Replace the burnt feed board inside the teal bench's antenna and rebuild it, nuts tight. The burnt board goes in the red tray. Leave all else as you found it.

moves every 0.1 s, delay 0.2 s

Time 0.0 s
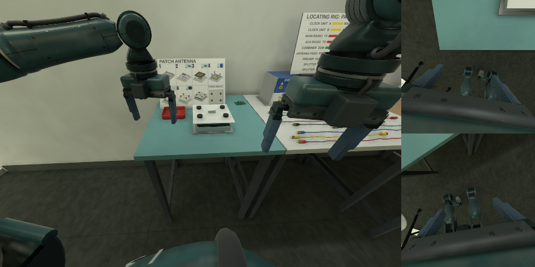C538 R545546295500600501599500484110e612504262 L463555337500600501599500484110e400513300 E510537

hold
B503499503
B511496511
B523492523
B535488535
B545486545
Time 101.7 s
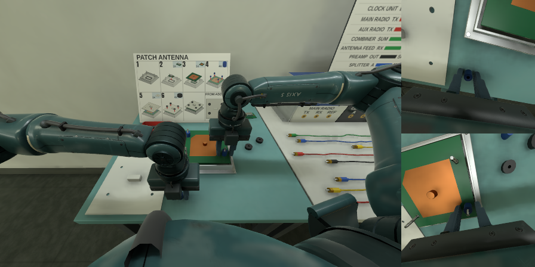C542 R519588322500600501600500501027e594530314 L483598291499600501600501501030e410537287 E484542

hold
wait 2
L500496500
L500487500
R500497500 L499476502
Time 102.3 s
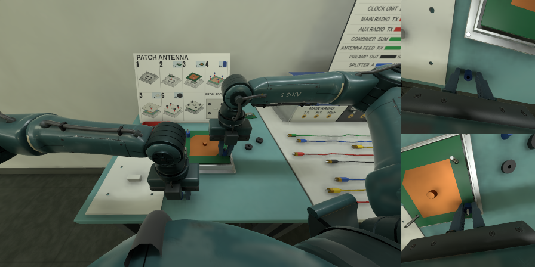C542 R519588322500600501600500501017e594530314 L483598291499600501600501501036e410537287 E484542

R500489500 L499465504
R501480500 L500460512
R502470501 L502462525
R510468501 L502471538
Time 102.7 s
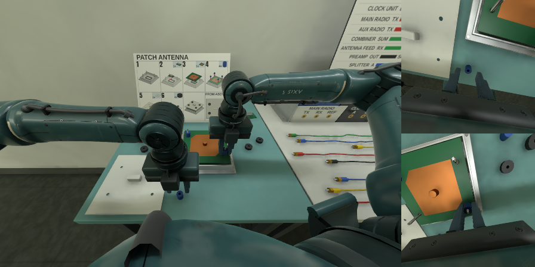C542 R519585322500600501600500501017e594529314 L483586292499600501600501501036e409532287 E484542

R529478501e524494481 L502483548
R545494501e538506471 L503494553
R551508501e542513465 L503499554
R546520501 L503501555
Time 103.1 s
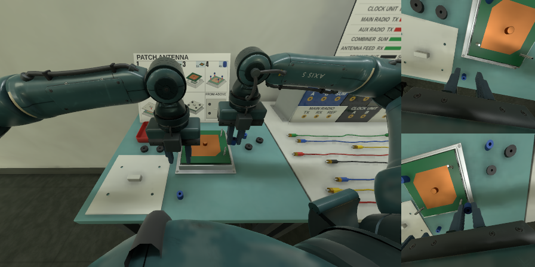C542 R527575322500600501600500501017e599526310 L484576308499600500600501501036e412527287 E484542

R534533500 L502501555e525500508
R522541499 L502504554e528501508
R511539500 L502508551
R503531500 L502515540
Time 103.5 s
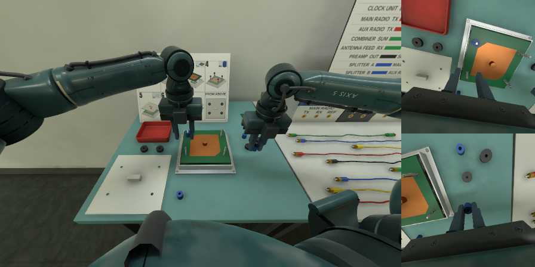C542 R544585322500600500600500501017e613532297 L485575331499600500600501501036e421528291 E484542

R500521500 L501525522
R499512500 L501529508
R500506500 L500523501
R500503500 L500514500501500500500
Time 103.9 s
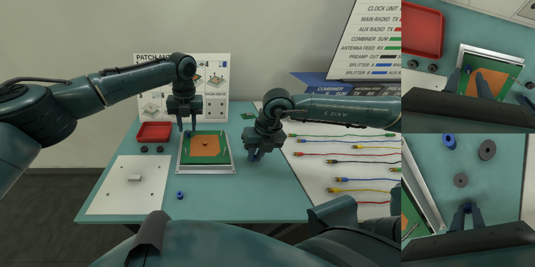C542 R545597322500600501600500501017e615537295 L485583344499600500600501501036e431531293 E484542

L500507500
L500504500
hold
hold
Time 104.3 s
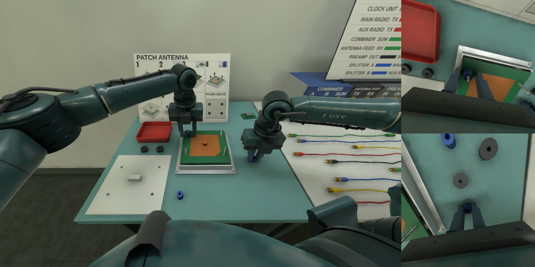C542 R545598322500600501600500501017e615537295 L485588345499600501600501501036e431535294 E484542

hold
R500501500500500500519 L500500500500500500477
R500500500
hold
hold
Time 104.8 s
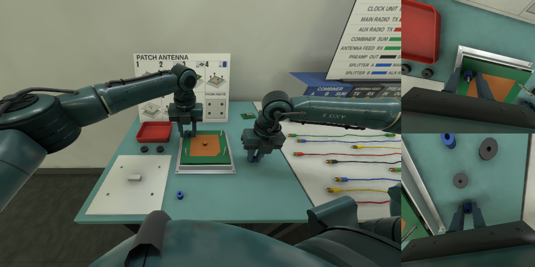C542 R545598322500600501600500501023e615537295 L485588345499600501600501501035e431535294 E484542

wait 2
L500500500500500500495
hold
R500496500
R500489500
R500480500 L500497500
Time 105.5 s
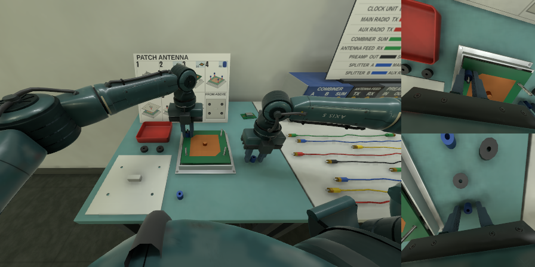C542 R545598322500600501600500501036e615537295 L485588345499600501600501501017e431535294 E484542

R500472500 L500490500
R500470500 L500480500
R500475500 L500471500e502482498
R500483500 L492469499
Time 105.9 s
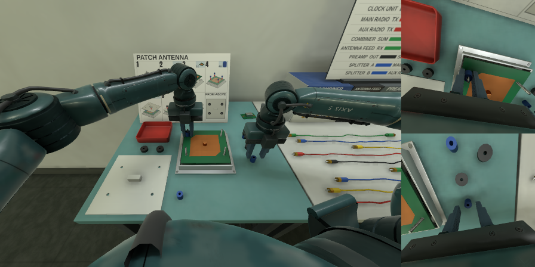C542 R545590322500600501600500501036e615535294 L485587345499600501600501501017e431535294 E484542

R500492500 L474478496
L457489495
L449496494
L448499493
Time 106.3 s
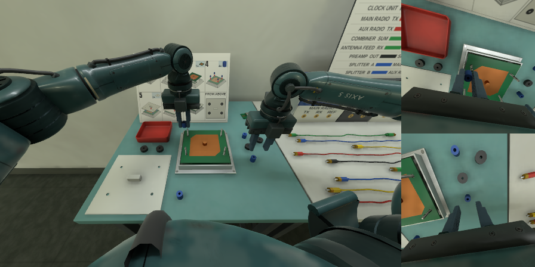C542 R545582322500600501600500501036e615534295 L481575344499600501600501501017e427528292 E484542

L448500492e459499483
L447500493e461497480
L447500493
L449505493
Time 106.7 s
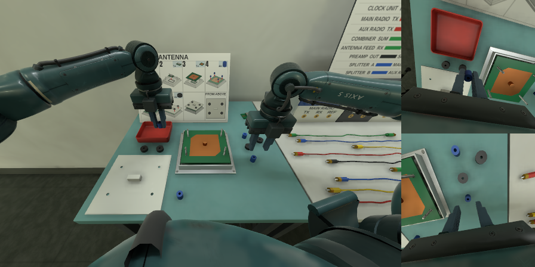C542 R545582322500600501600500501036e615534295 L459575341499600501600501501017e409529286 E484542

L451513493
L458523494
L470534496
L482540497
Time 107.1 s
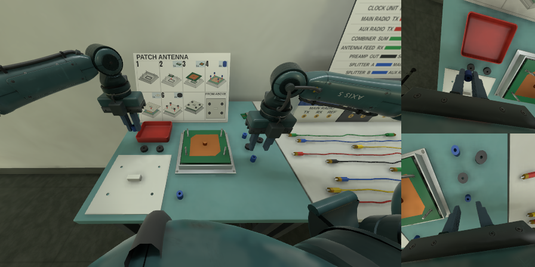C542 R545582322500600501600500501036e615534295 L438577338499600501600501501017e395530277 E484542

L492538499e494514495
Re500499500 L498530500
L500519500
L500512500
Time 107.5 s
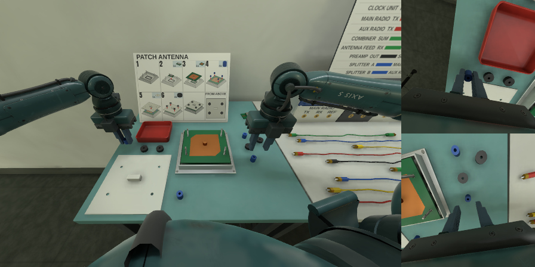C542 R545582322500600501600500501036e615533295 L429591336499600500600501501017e389537273 E484542

L500507500
hold
hold
L500501500500500500519
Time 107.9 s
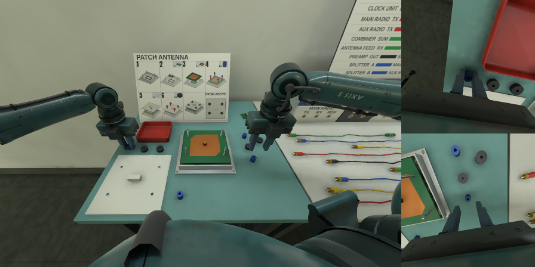C542 R545582322500600501600500501036e615533295 L429598336499600500600501501017e389539273 E484542

hold
L500500500
hold
hold
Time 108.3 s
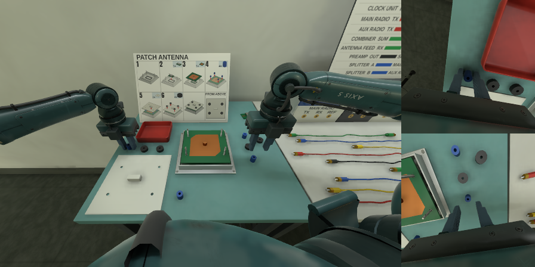C542 R545582322500600501600500501036e615533295 L429598336499600500600501501029e389540273 E484542

hold
L500499500
L500491500
L500480500
L503468500
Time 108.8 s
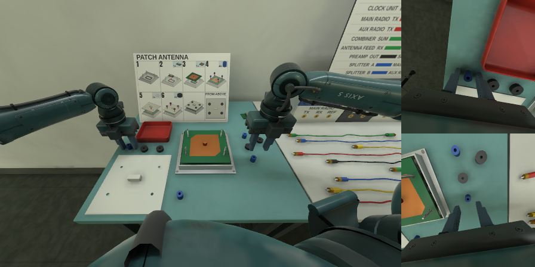C542 R545582322500600501600500501036e615533295 L429598336499600500600501501036e389539273 E484542

L508459500
L522459499
L537466498
L548479498
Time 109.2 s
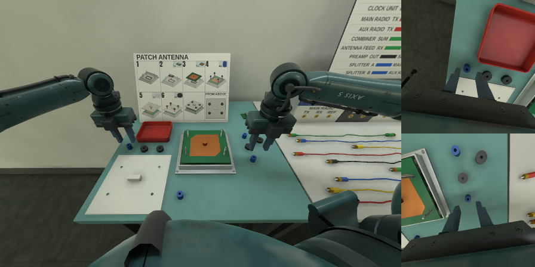C542 R545582322500600501600500501036e615533295 L430586336499600501600501501036e390534274 E484542

L554490497
L556498497e532493520
L557500497
L557500497
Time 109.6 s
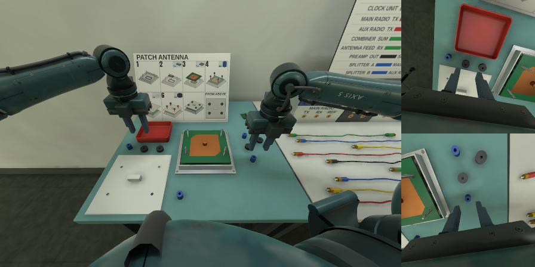C542 R545582322500600501600500501036e615533295 L449576336499600501600501501036e399530281 E484542

L557500497
L557500497
L557501497
L555504497e544497510
